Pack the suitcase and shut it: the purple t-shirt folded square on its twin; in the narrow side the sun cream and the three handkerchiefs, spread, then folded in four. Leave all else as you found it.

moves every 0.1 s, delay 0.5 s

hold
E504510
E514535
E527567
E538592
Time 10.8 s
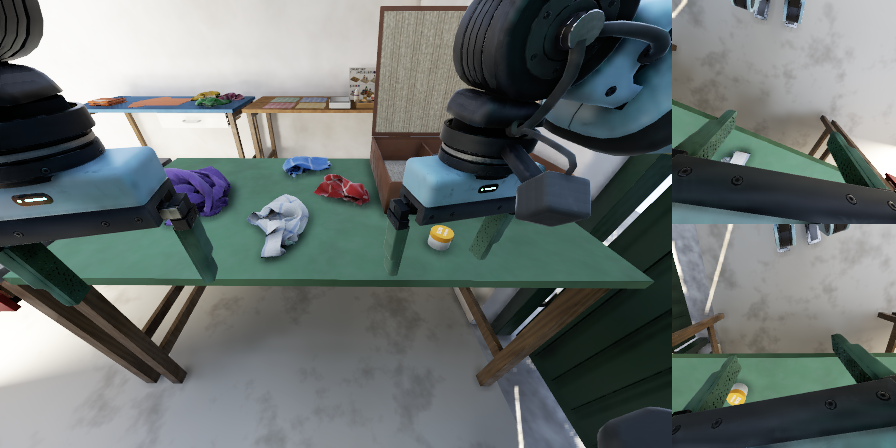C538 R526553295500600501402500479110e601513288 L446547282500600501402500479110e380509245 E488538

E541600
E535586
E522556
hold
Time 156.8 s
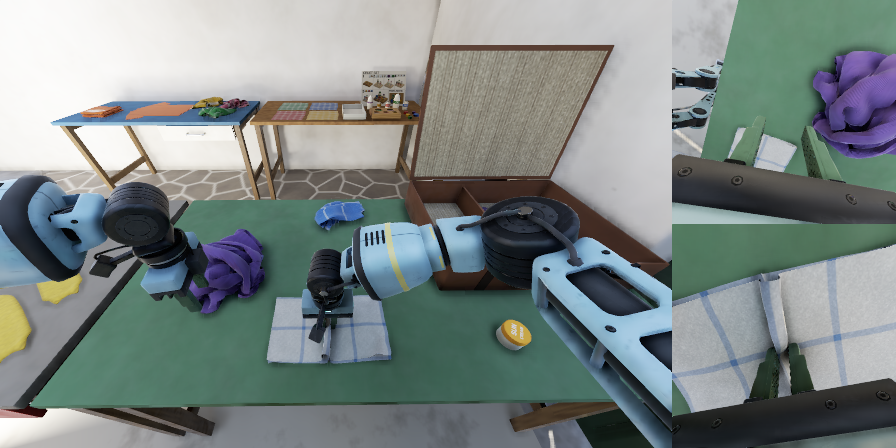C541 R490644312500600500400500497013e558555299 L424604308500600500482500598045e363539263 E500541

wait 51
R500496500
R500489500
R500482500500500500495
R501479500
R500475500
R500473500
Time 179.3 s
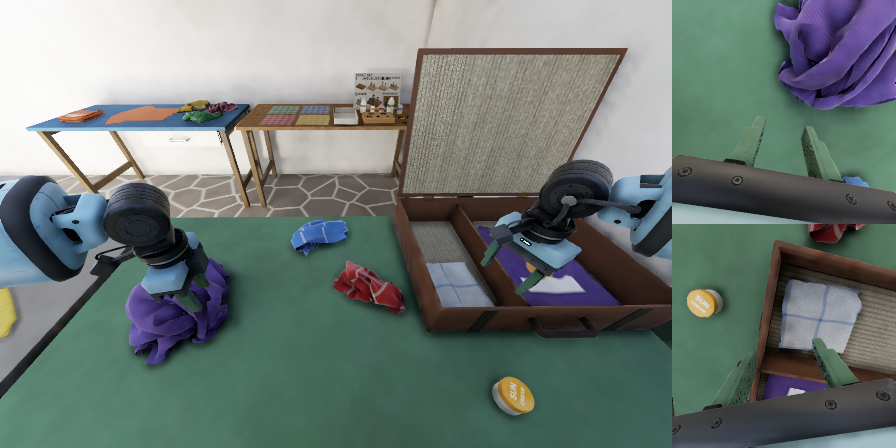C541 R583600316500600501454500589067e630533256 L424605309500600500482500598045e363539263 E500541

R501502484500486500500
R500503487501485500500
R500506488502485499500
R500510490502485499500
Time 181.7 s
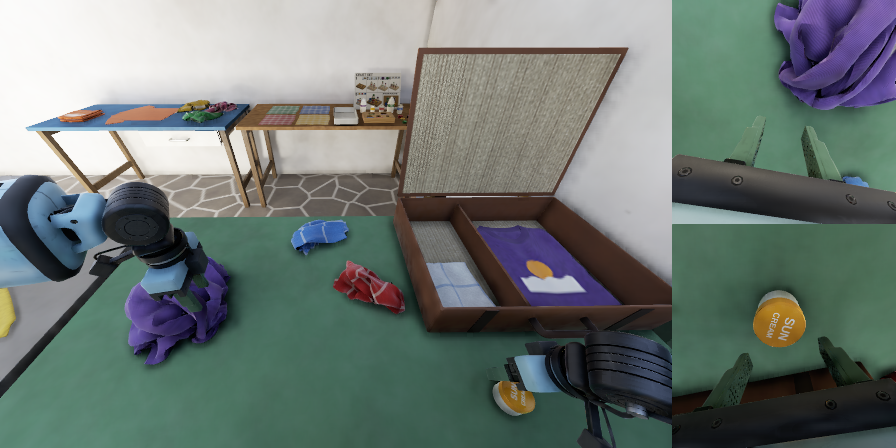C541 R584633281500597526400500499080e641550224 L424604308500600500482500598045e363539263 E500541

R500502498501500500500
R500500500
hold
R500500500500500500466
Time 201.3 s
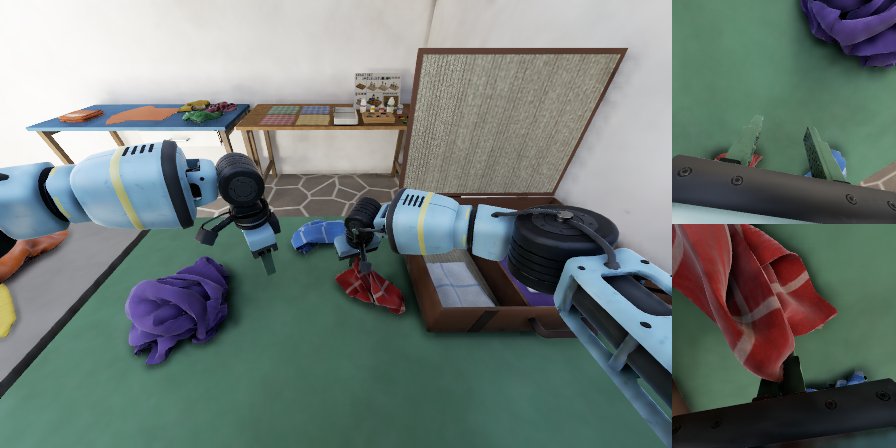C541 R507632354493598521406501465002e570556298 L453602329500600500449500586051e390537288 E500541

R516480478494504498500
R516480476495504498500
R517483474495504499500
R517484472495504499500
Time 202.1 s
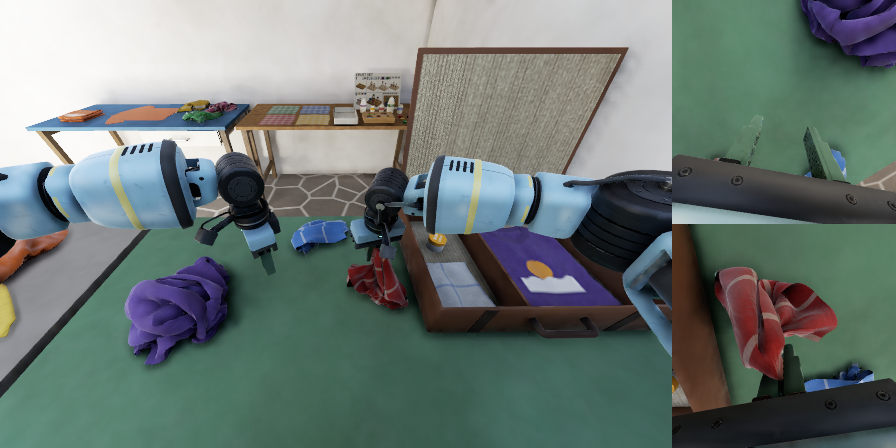C541 R517613342497599512404500472002e584542295 L453602329500600500449500586051e390537287 E500541

R511498465496505499500e517496490 L505501499
R510500462499507500500e520497488 L512502498
R510501458499508500500e519498488 L519505496
R509499458500508500500e517497488 L523504495
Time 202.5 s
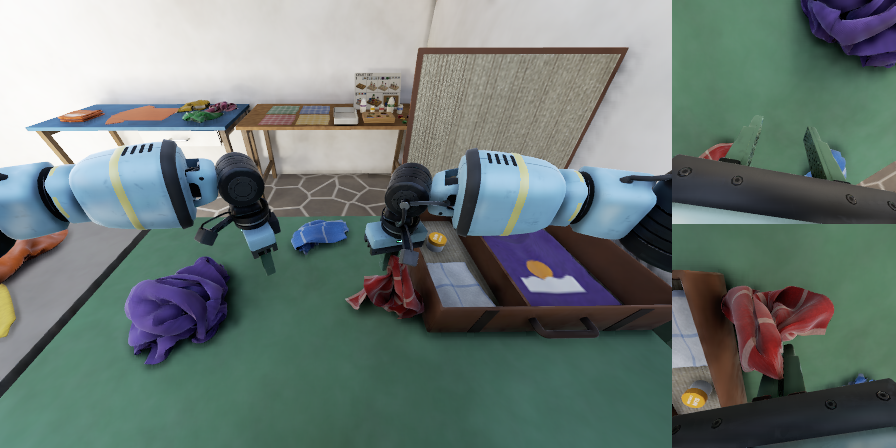C541 R524606329498600505403499477002e594538291 L453602329500600500449500586051e390537288 E500541

R508500462500508499500 L522504495
R506500470499507500500 L518504496
R503500484499504500500 L511502498
hold
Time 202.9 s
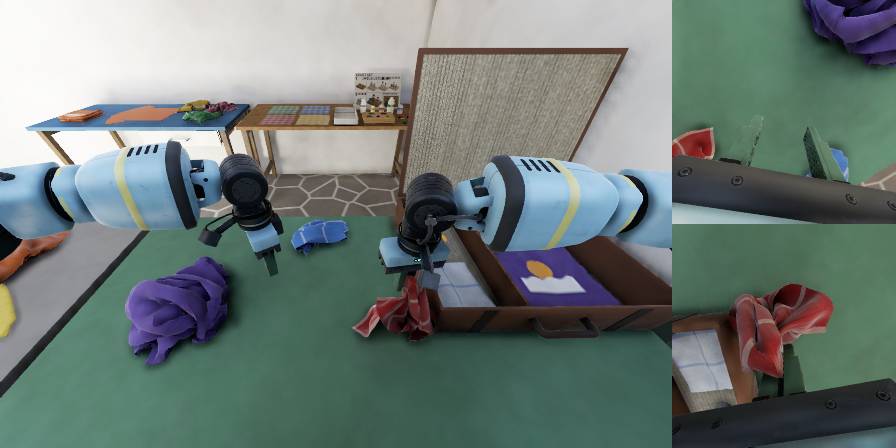C541 R530604314500600500401500485002e602536287 L455602329500600500449500586051e392537289 E500541

R499500500
hold
R500500500
hold
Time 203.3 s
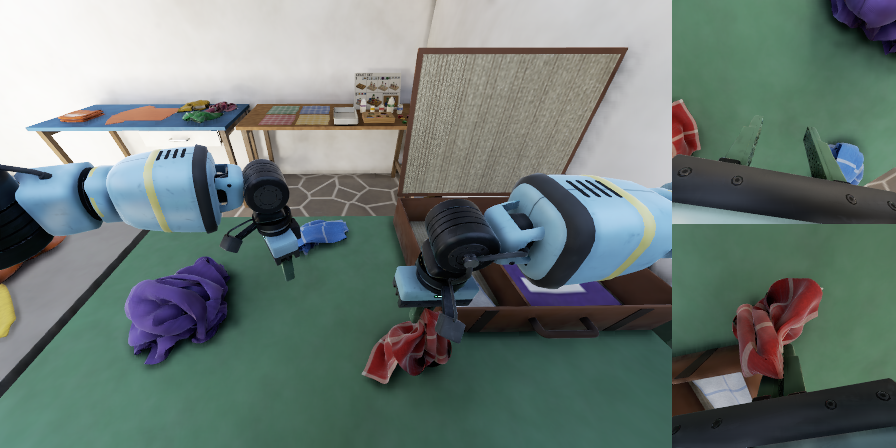C541 R533604296500600501400500498002e608535282 L465604327500600500449500586051e398538292 E500541

hold
hold
hold
hold
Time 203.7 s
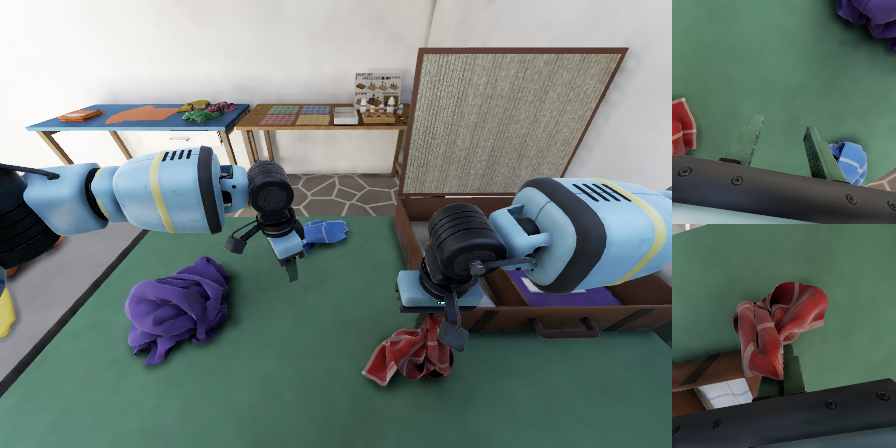C541 R533604295500600500400500499002e608535282 L466604326500600500449500586051e399538292 E500541

hold
hold
hold
hold
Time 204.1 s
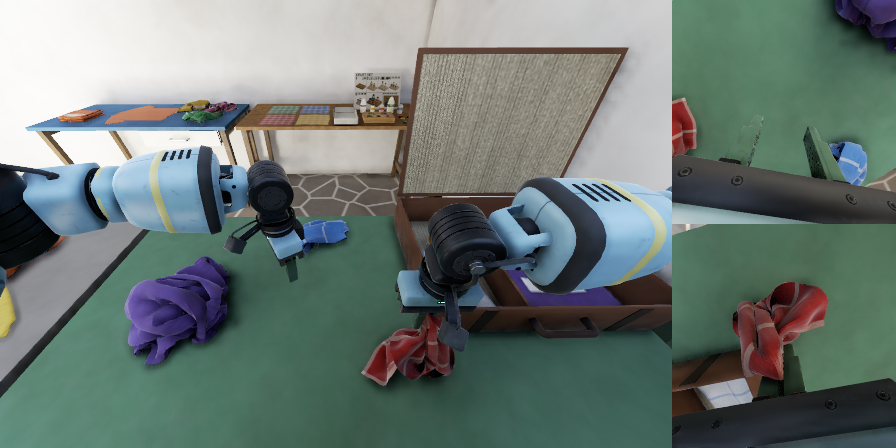C541 R534604295500600500400500499002e608535282 L466604326500600500449500586051e399538292 E500541

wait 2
R503505499 L506500493500505500500
R507511499 L512501485500510500500
R510516498 L517502478500512500500
R512518498 L519502474500511500500e508497503
R514521497 L520502471500511500500e511498504
R515523497 L520503471500511500500e511499504
R515524498 L518504471500512499500e512501504
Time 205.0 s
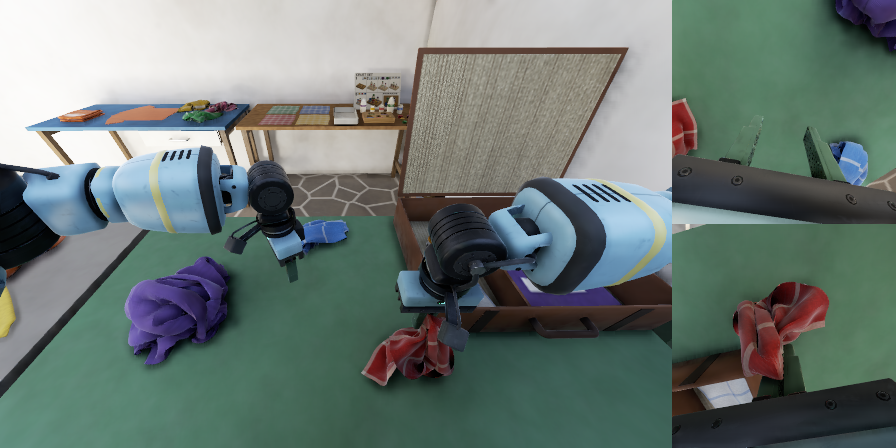C541 R534604295500600500400500499002e609536282 L466604326500600500450500586051e399538292 E500541

R516524498 L515504472499511499500e510500503
R517526497 L513507472499510500500
R518529497 L511510471500508500500
R520532497 L510513471500508500500
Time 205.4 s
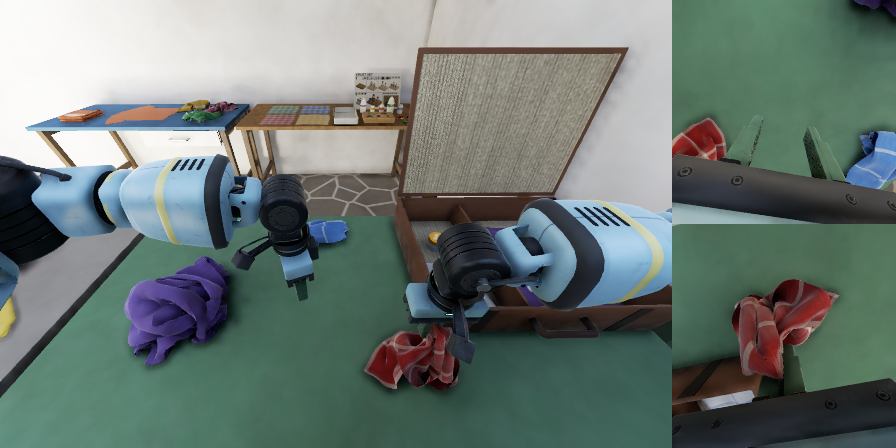C541 R538611294500600500400500499002e613540279 L474605316500600500465500594051e403537294 E500541

R520530498 L509513473500508500500
R517524498e508507491 L506512479500507500500
R512517498500500500523 L504509486500507500500
R507508499 L502505493
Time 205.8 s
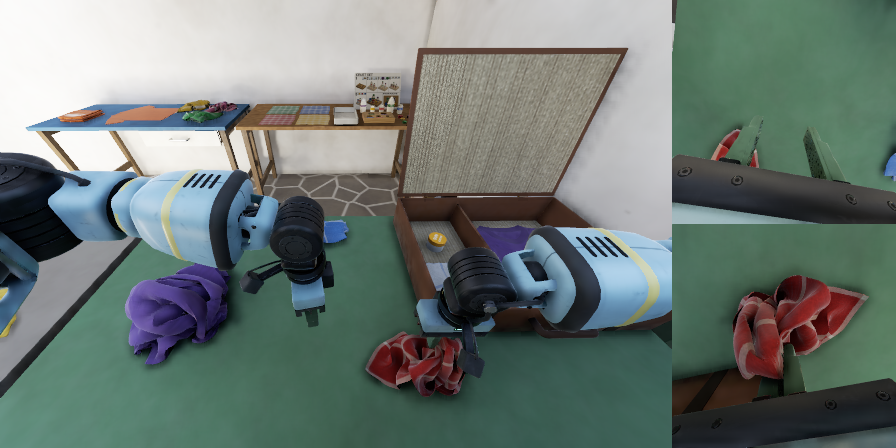C541 R546624293500600500400500499002e618546275 L482607302500600500483500599051e407538295 E500541

R503502500500500500540
R501500500500500500531
R502498500
R505489501
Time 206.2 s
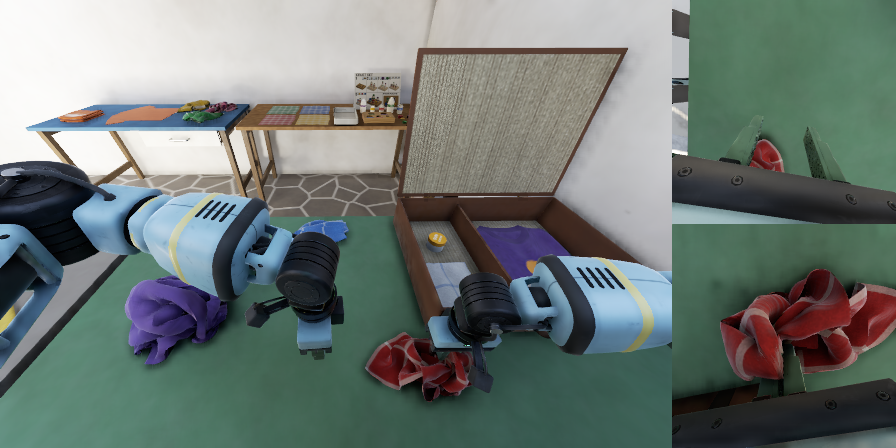C541 R554637291500600500400500499002e622551270 L486613291500600500495500600051e411541297 E500541

R509478503
R510468503
R508463503
R501463502
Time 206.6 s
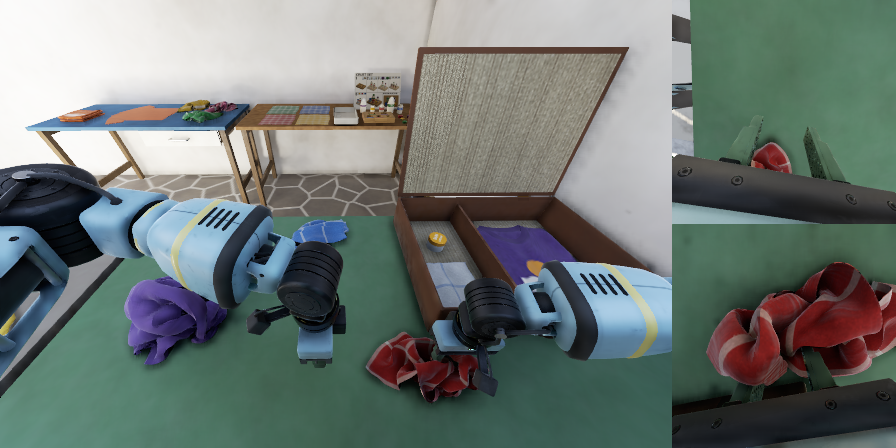C541 R556638291500600500400500499041e623552268 L486614289500600500499500600051e413542297 E500541

R494466500e498483501
R489471500
R488477500
R492487500
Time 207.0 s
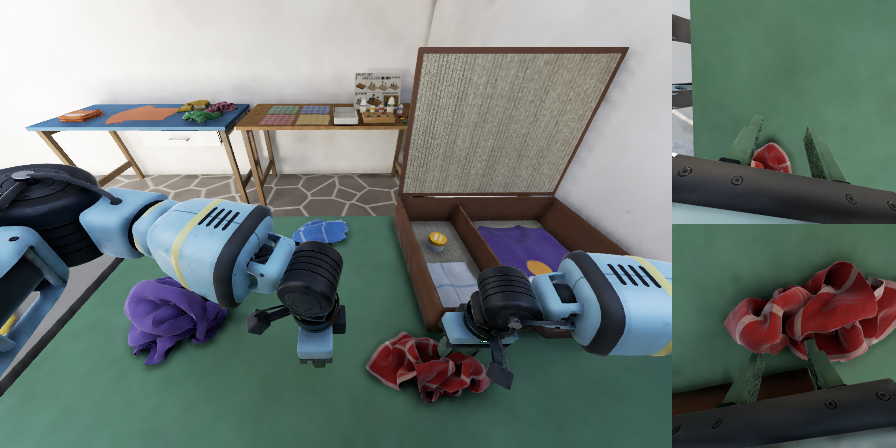C541 R560630292500600500400500499050e626548264 L486614289500600500499500600051e412542297 E500541

hold
R500500500
hold
R502500500 L502501500
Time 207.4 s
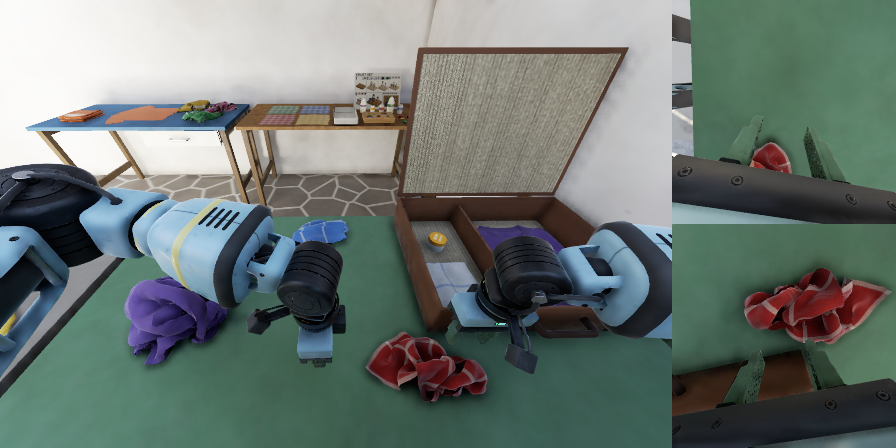C541 R558615292500600500400500499050e627541263 L486614289500600500498500600051e413542297 E500541

R510497502 L513509499
R520493504 L527518499500499499504e528510506
R527491505 L537524499500498500500
R529491505 L540528498
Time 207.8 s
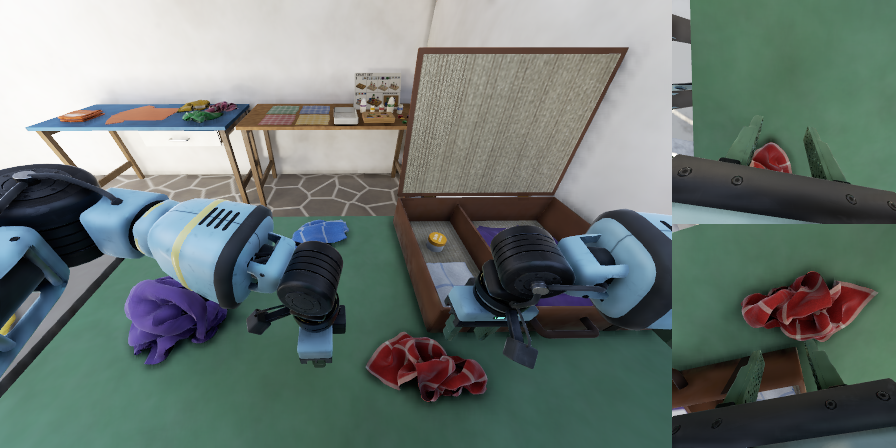C541 R556611292500600500400500499050e626540264 L486614289500600500498500600051e412542297 E500541

R523492504 L536529498500499500500
R516495503 L530528499500498499500
R508498502 L523525500
L516523500
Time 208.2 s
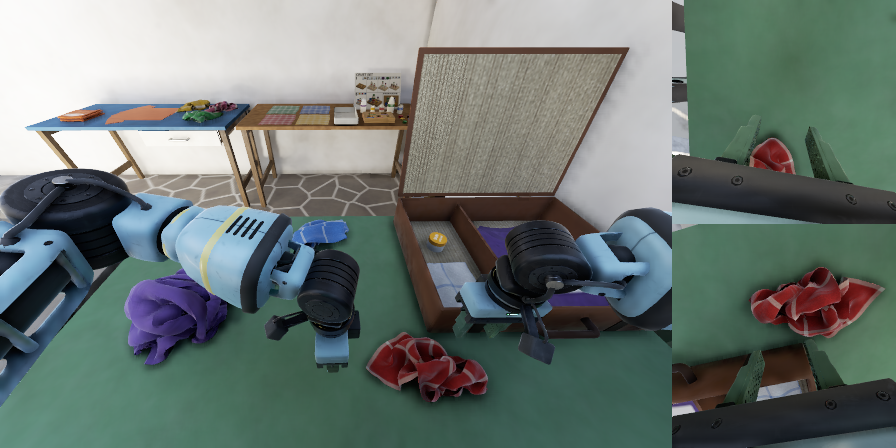C541 R562609293500600499400500499050e629539260 L494619289500600500498500600055e419544298 E500541

R500500500 L510520500
L507517500
L504514500
L502512499e504504498
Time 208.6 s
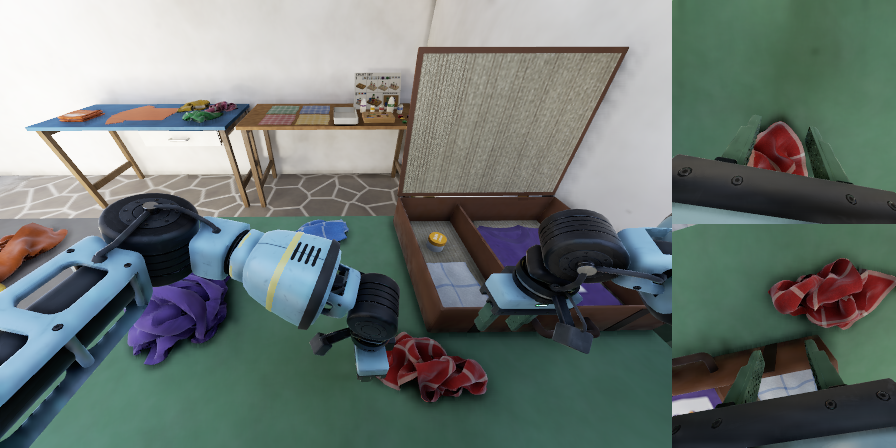C541 R571606295500600499400500499050e633540252 L509631289500600500495500600055e435553299 E500541

L500509500
L500505501
L500503500
hold
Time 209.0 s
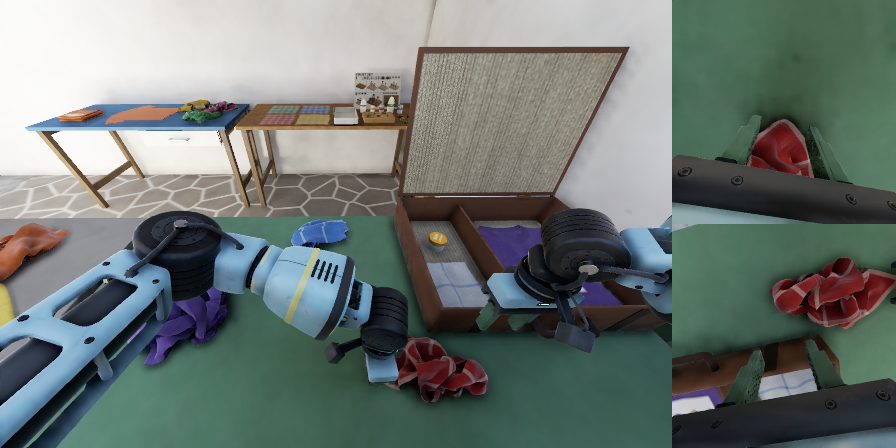C541 R571606295500600499400500499050e633540251 L513640289500600500495500600055e441559298 E500541

hold
L500500500500500500490
hold
hold
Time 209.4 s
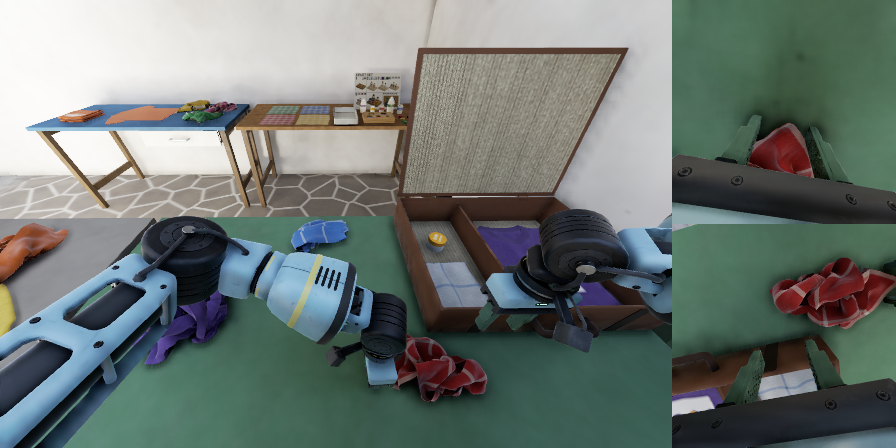C541 R571607295500600499400500499050e633540251 L513644289500600500495500600055e442562297 E500541

hold
L500501500499500500490
hold
L500500500500500500497
hold
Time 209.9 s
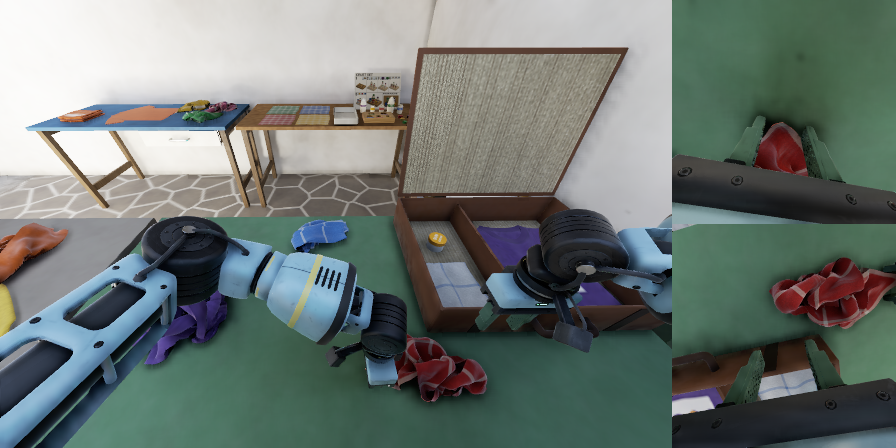C541 R571607295500600499400500499050e633540251 L513644289500600500495500600045e442562297 E500541

hold
hold
L500500500500500500490
hold
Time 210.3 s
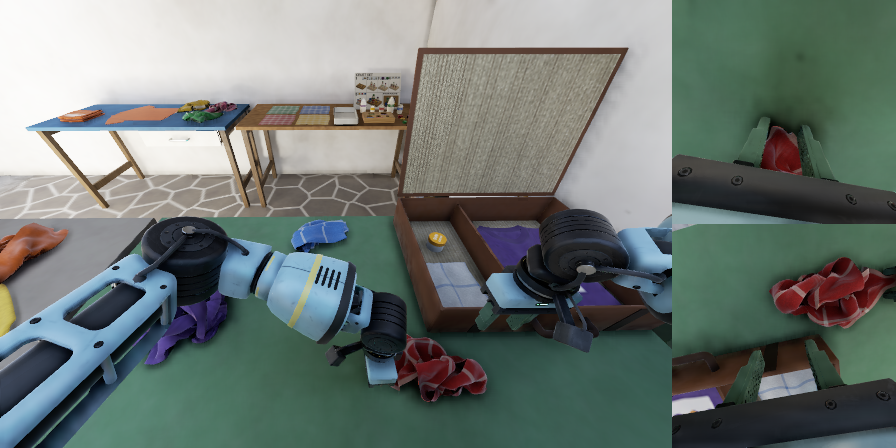C541 R571607295500600499400500499050e633540251 L513644289500600500495500600035e442562297 E500541

hold
hold
L500500500500500500490
hold
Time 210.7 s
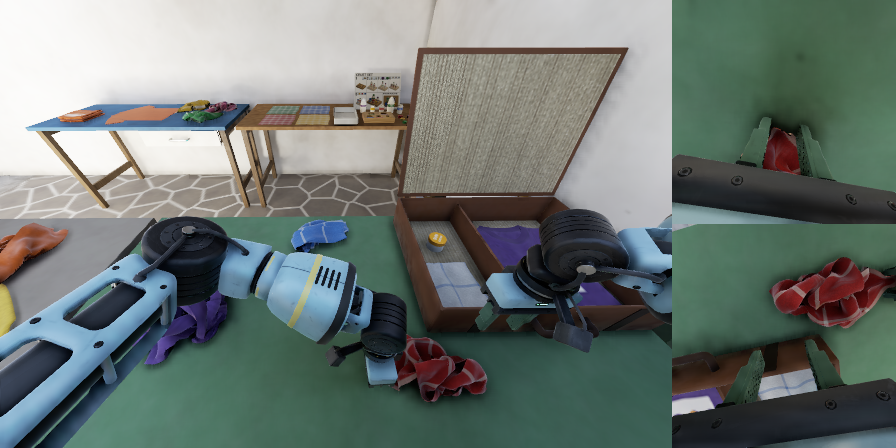C541 R571607295500600499400500499050e633540251 L513644289500600500495500600025e442562297 E500541

hold
hold
hold
hold
hold
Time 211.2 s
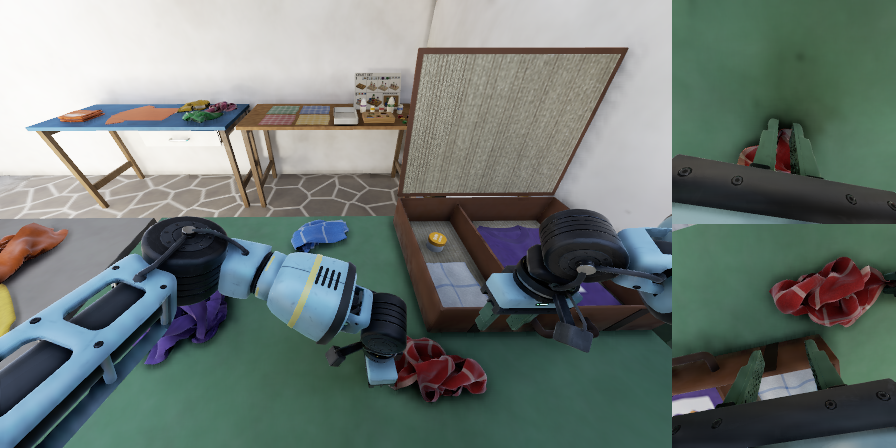C541 R571607295500600499400500499050e633540251 L513644289500600500495500600012e442562297 E500541

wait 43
L500500500500500500494
L500500500500500500494
hold
hold
hold
hold
hold
hold
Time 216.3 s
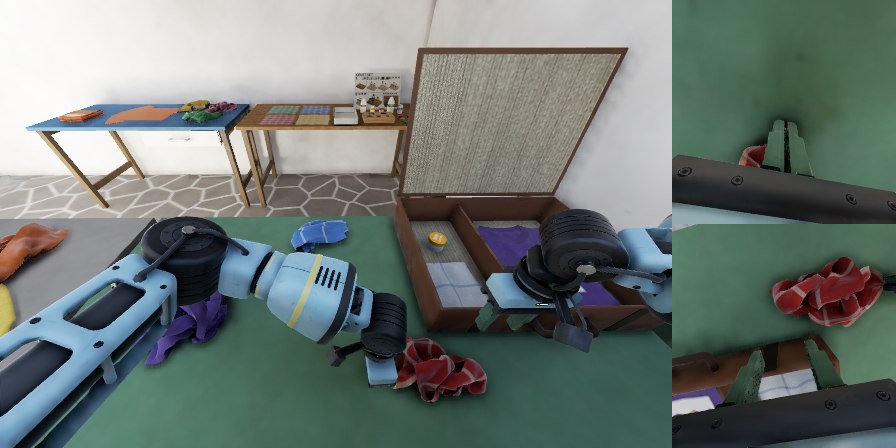C541 R571607295500600499400500499050e633540251 L513644289500600500495500600003e442562297 E500541

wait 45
L500499500
hold
hold
hold
L496489501
L492477503
L490467504
L488462504
L488458506e485472503
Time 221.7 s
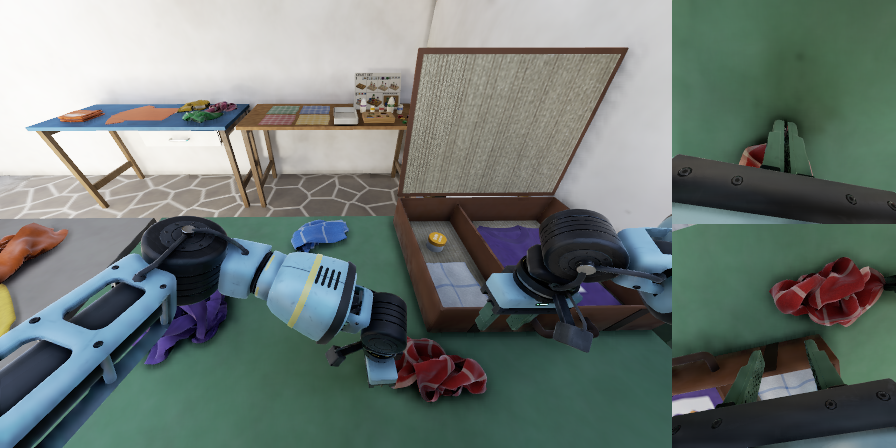C541 R571607295500600499400500499050e633540251 L513643289500600500495500600003e442562297 E500541

L488458507e485471502
L488458507502498500500e485472500
L488458508504496500500e485472499
L488454510505495500500e486469497
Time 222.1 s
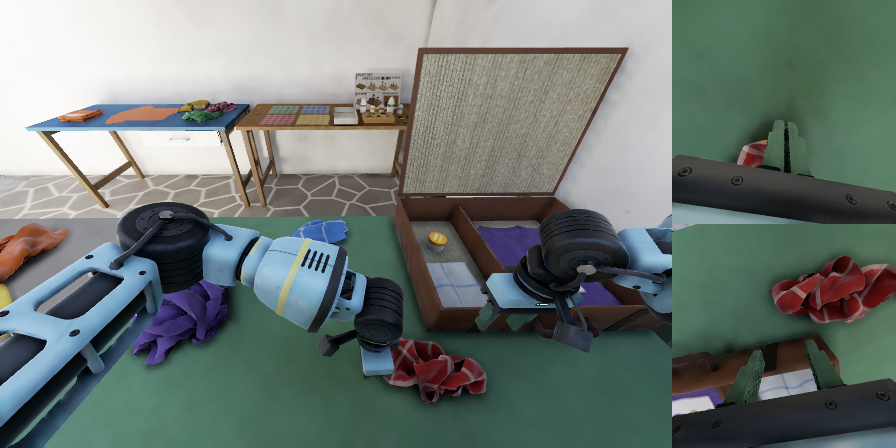C541 R571607295500600499400500499050e633540251 L510632290501600500495500600003e438556299 E500541

L488453511505495500500
L488450513505495499500
L487451513504495500500
L488449514505495500500
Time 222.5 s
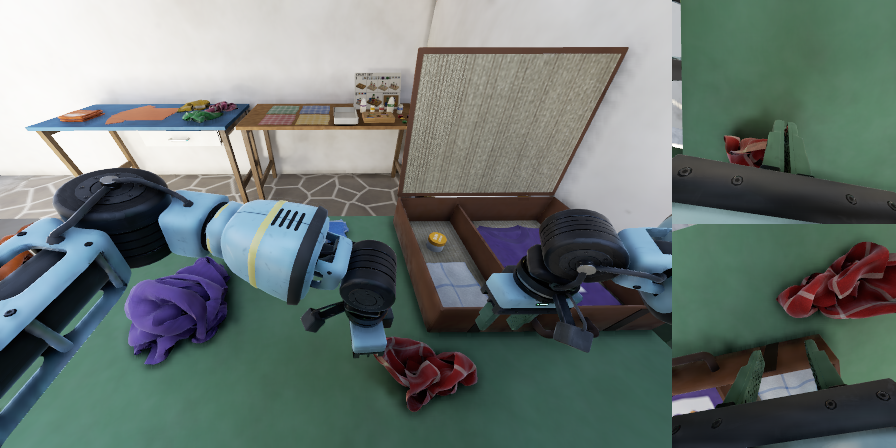C541 R571607295500600499400500499050e633541251 L505614293501600503493498600003e431544299 E500541

L488449515505495499500e487471490
L488450515505495499500e488471489
L489452515505495500500e490474490
L490456514505494500500e492479490
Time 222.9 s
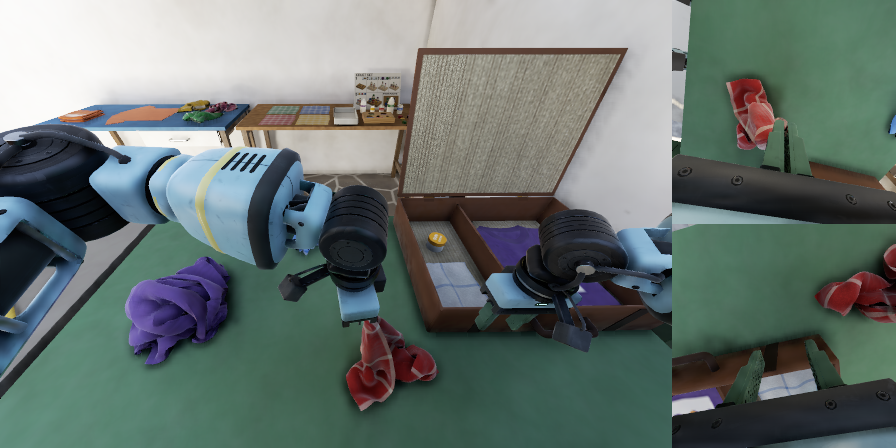C541 R571607295500600499400500499050e633540252 L499592298502599510485490598003e424531298 E500541

R500499501501500500500 L491456514506494499500e493476488
L491463512505495500500
R500499500 L493465510505495500500
L494473509505495499500
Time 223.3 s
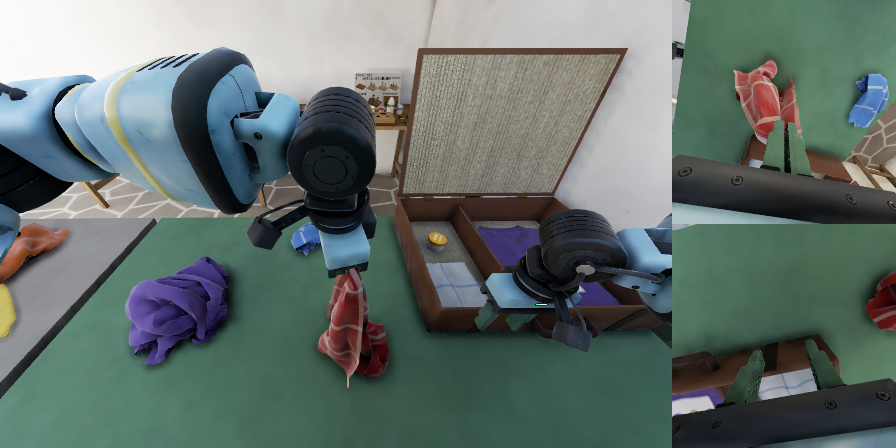C541 R571607295500600499400500499050e633540251 L494570304502598518478483596003e417519293 E500541

L495479508505495499500
L497488505503497500500
hold
hold
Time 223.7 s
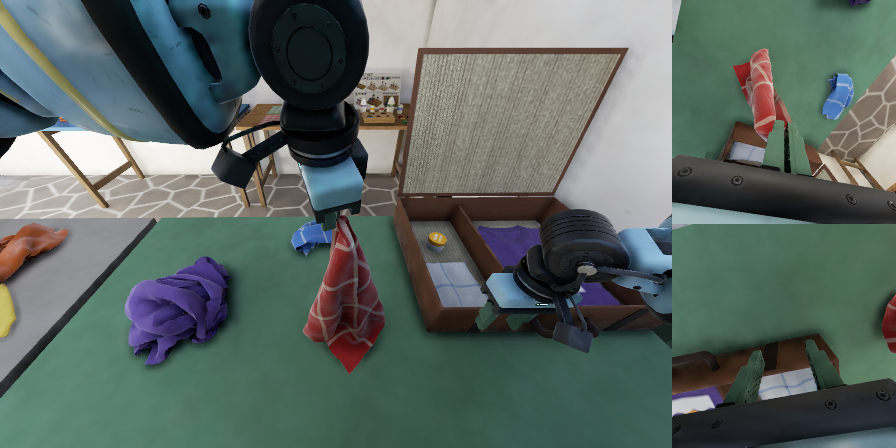C541 R571607295500600500400500499050e633540251 L490552309500597525470476592003e414509289 E500541

hold
hold
hold
B497501500
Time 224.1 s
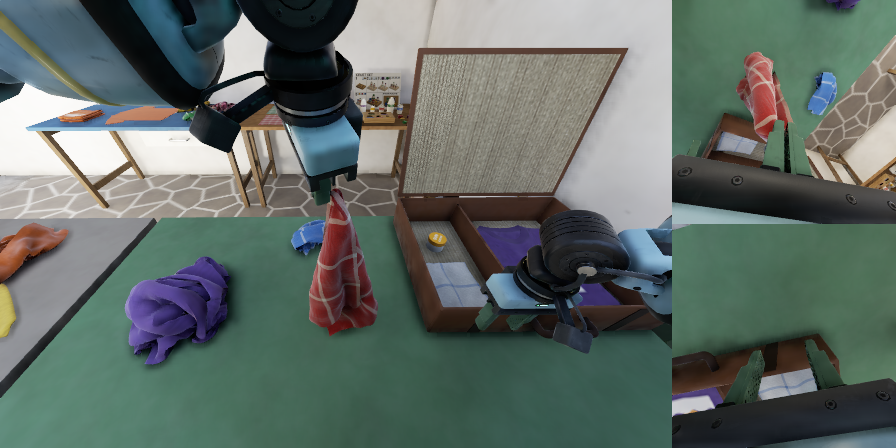C541 R571607295500600500400500499050e634540251 L488544312500595530465471589003e414505286 E500541

B487506500
B473513500
B460519500
B452522501
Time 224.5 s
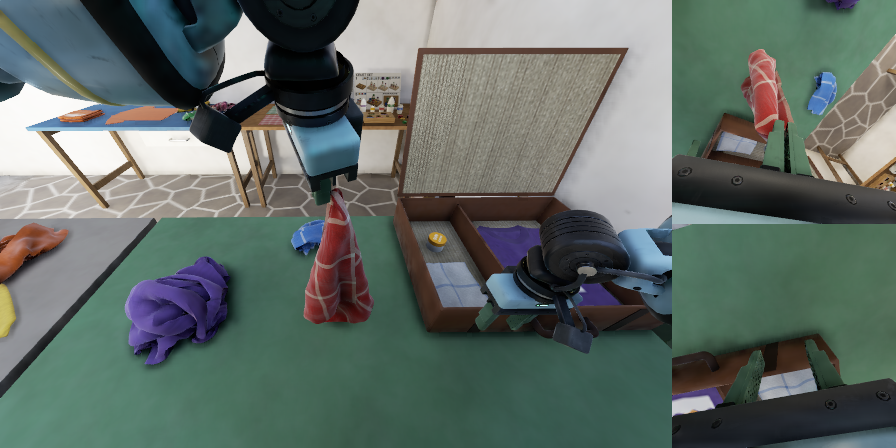C541 R571607295500600500400500499050e633540251 L488544312500595531465471589003e414505286 E500541

B451523501
B456521500
B465516500
B479510500
